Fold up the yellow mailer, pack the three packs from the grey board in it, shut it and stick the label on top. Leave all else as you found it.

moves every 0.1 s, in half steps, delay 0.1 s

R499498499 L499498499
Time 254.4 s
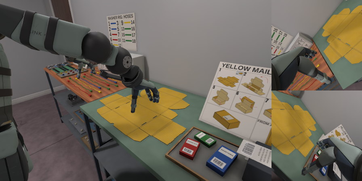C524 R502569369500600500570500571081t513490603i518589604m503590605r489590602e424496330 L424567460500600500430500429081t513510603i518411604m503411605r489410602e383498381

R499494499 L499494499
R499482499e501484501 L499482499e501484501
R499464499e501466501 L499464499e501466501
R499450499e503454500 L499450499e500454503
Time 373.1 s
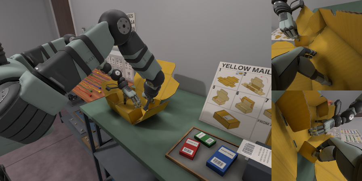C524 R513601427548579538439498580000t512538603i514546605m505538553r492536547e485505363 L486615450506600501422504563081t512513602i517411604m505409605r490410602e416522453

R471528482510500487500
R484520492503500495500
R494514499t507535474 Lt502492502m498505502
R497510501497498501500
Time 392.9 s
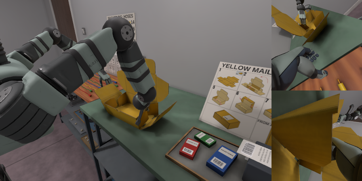C524 R508607424556570545440497580000t520537603i514545604m505538553r492536547e487510365 L440602494492599506420490559051t513492604i518429605m503429605r490428602e388512464

L473482467500494500500e472460488
L446466434499486497500
L436452417498480496500
R497514501 L444448419498478496500
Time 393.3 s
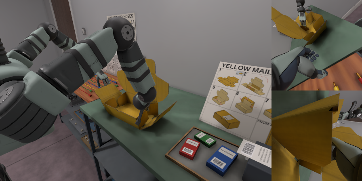C524 R508607424556570545440497580000t520537603i514545604m505538553r492536547e487510365 L432597486493600506416491554051t513492604i518429605m503429605r490428602e378499459

L467444435498478496500
L490442452496480495500
L525436459496490495500
L555434459496500495500
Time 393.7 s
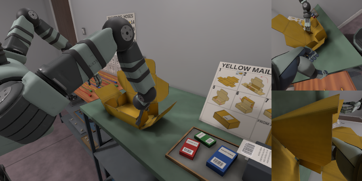C524 R508607424556570545440497580000t520538603i514545604m505538553r492536547e487510365 L427587474496600503409495542051t513492604i518429605m503429605r490428602e370490451

L577446454496504495500
R497516501 L587462450496506495500
L592486446496506495500
L593504444498504496500
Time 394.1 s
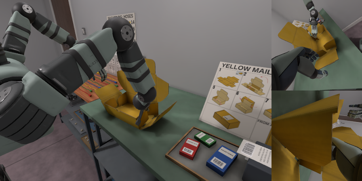C524 R508607424556570545440497580000t520538603i514545604m505538553r492536547e487510365 L443576463500600501410499544051t513492604i518429605m503429605r490428602e376486446

L595518441498502496500
L595522441499504495500
L592528441
L588534441500504496500
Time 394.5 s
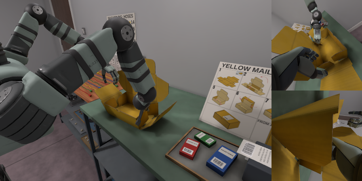C524 R508607424556570545440497580000t520538603i514545604m505538553r492536547e487510365 L460578453502600499411502545051t513492604i518429605m503429605r490428602e387488446

L585542442502504497500
L580552446502504497500
L559566461504504498500
L535582477
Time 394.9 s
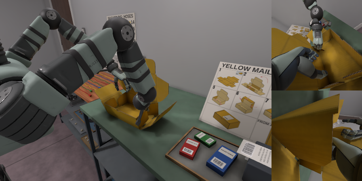C524 R508607423556570545440497580000t520538603i514545604m505538553r492536547e487510365 L478587441504600500412503548051t513492604i518429605m503429605r490428602e404495444

L515594490501502498500
L504600498
L499586502501500498500
L497564501
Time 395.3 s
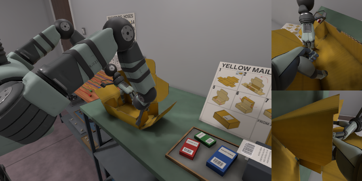C524 R508608423556570545440497580000t520538603i514545604m505538553r492536547e487510365 L483608438504600501413503550051t513492604i518429605m503429605r490428602e416510446

L500534500
hold
hold
R498514503 L497500501
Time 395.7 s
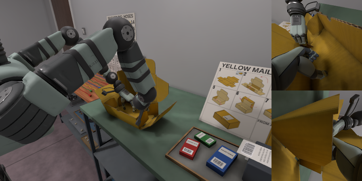C524 R508608423556570545440497580000t520538603i514545604m505538553r492536547e487510365 L483614438505600502413503549051t513493604i518429605m503429605r490428602e417513447

hold
L499506502
L500512500
L499518502t499500500
L497522501
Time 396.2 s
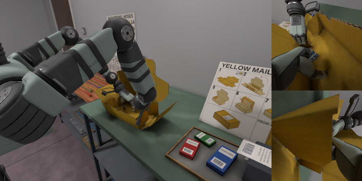C524 R508607423556570545440497580000t520538603i514545604m505538553r492536547e487510365 L483614438505600502413503549052t513493604i518429605m503429605r490428602e418513447

R498516503 L496526502
L496528502
R497518505 L495530504t500497501
L495530504
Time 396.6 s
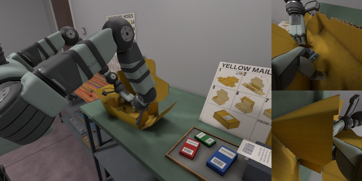C524 R508608423556569545440496580000t519538603i514545604m505538553r492536547e487510365 L484615437504600503413502549054t513495604i518429605m503429605r490428602e418514446

Lt499496501
Lt499495501
hold
Lt499494501
R498516503
R496508502500496504500
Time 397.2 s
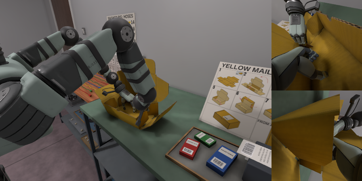C524 R508608423556569545440496580000t519538603i514545604m505538553r492536547e487510365 L484615437504600504413501549053t513495604i518429605m503429605r490428602e419514446

R496502500499496506500 L493532503t499493500
R499500495500488516500 L493532503
R500500488497482524500 L492530502
R503500483489480522500 Lt498492500
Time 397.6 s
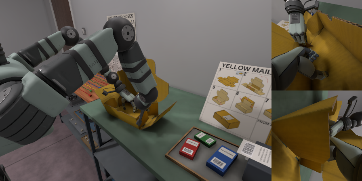C524 R509607423552572546438495578000t519538603i514545604m505538553r492536547e489510364 L484615438503600503413501549054t514495604i518429605m503429605r490428602e419513446

R504500482483482513500 Lt497492501
R507498481484484504500 L492528502t497491501
R507500481488488500500 Lt497490501
R510502480 L493528503
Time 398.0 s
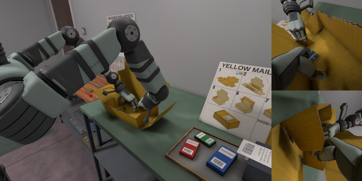C524 R510607419539580545429495570000t519538603i514546604m505538553r492536547e491510361 L484615438503600503413501549053t514494604i518429605m503429605r490428602e418513446

R510504483
R507504488 Lt497491500
hold
Lt496491500
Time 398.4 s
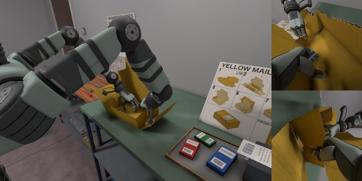C524 R512607416538581545427497568000t517538603i514546605m505538553r492536547e492510360 L483615438503600503413501549052t513493605i518429605m503429605r490428602e418513446

hold
Lt496491500
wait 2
R499510497
R499516497
R499520497
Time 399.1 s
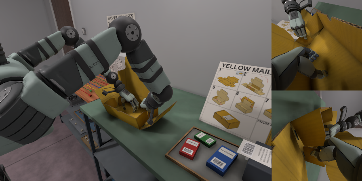C524 R512608416538581545427497568000t517538603i514546605m505538553r492536547e492510360 L483615438503600503413501549051t513493605i518429605m503429605r490428602e418513446

R500520500 Lt496490499
R502524501
R502526501t506537472i510461470
R503526499t505537472
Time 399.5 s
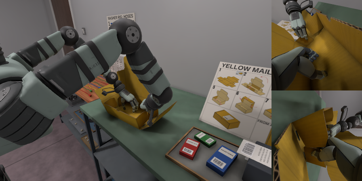C524 R512608416538580545427496568000t516538603i514546605m505538553r492536547e493511360 L483615437503600503413501549051t512492604i518429605m503429605r490428602e419514446

R503528499
L501530503
Lt498491500
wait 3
R503530502 Lt498491501e489530526
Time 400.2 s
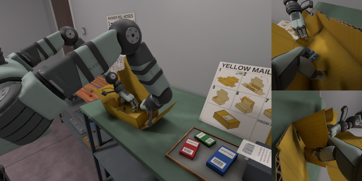C524 R511608415539580545427496568000t515538603i514547605m505538553r492536547e493512360 L483615437503600504413501549051t512492604i518429605m503429605r490428602e419514446

Lt499491501e482532533
L498522503t499491501
L497506505e483508520
R504530500 L495480504493496496500t500492500
